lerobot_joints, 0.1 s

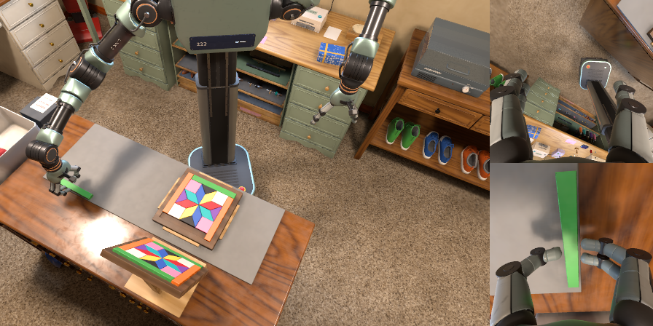R joints 8 50 56 51 -76 10, 392 -634 935, 0 0 -100, 81 -59 0, 25, tips 0 -22 130, 12 21 131, -12 21 131. L joints -23 136 122 -61 47 -60, 411 361 1227, 0 0 -100, 0 -100 0, 126, tips 0 75 145, 12 -74 147, -12 -74 147. Torso joints 916. Base. Camera 1086 -118 2084, -52 13 -84, 16 99 6
{"right_j1.pos": 8.1, "right_j2.pos": 49.6, "right_j3.pos": 56.4, "right_j4.pos": 51.0, "right_j5.pos": -76.4, "right_j6.pos": 10.3, "right_grip.pos": 20, "right_thumb_x.pos": 0.0, "right_thumb_y.pos": -21.9, "right_thumb_z.pos": 129.5, "right_index_x.pos": 11.5, "right_index_y.pos": 20.7, "right_index_z.pos": 130.8, "right_middle_x.pos": -11.5, "right_middle_y.pos": 20.7, "right_middle_z.pos": 130.9, "left_j1.pos": -23.1, "left_j2.pos": 136.1, "left_j3.pos": 122.0, "left_j4.pos": -60.8, "left_j5.pos": 46.9, "left_j6.pos": -59.9, "left_grip.pos": 100, "left_thumb_x.pos": 0.0, "left_thumb_y.pos": 75.1, "left_thumb_z.pos": 145.4, "left_index_x.pos": 11.5, "left_index_y.pos": -74.1, "left_index_z.pos": 146.5, "left_middle_x.pos": -11.5, "left_middle_y.pos": -74.1, "left_middle_z.pos": 146.5, "t1.pos": 916.1, "forward.pos": 0.0, "left.pos": 0.0, "turn_left.pos": 0.0}

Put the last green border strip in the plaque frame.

{"right_j1.pos": 9.2, "right_j2.pos": 48.4, "right_j3.pos": 54.2, "right_j4.pos": 49.8, "right_j5.pos": -75.4, "right_j6.pos": 9.2, "right_grip.pos": 20, "right_thumb_x.pos": 0.0, "right_thumb_y.pos": -21.8, "right_thumb_z.pos": 129.6, "right_index_x.pos": 11.5, "right_index_y.pos": 21.0, "right_index_z.pos": 131.0, "right_middle_x.pos": -11.5, "right_middle_y.pos": 21.0, "right_middle_z.pos": 131.0, "left_j1.pos": -23.0, "left_j2.pos": 136.1, "left_j3.pos": 122.0, "left_j4.pos": -60.9, "left_j5.pos": 46.9, "left_j6.pos": -59.8, "left_grip.pos": 100, "left_thumb_x.pos": 0.0, "left_thumb_y.pos": 75.2, "left_thumb_z.pos": 145.4, "left_index_x.pos": 11.5, "left_index_y.pos": -74.1, "left_index_z.pos": 146.5, "left_middle_x.pos": -11.5, "left_middle_y.pos": -74.1, "left_middle_z.pos": 146.5, "t1.pos": 916.1, "forward.pos": 0.0, "left.pos": -0.2, "turn_left.pos": 0.0}
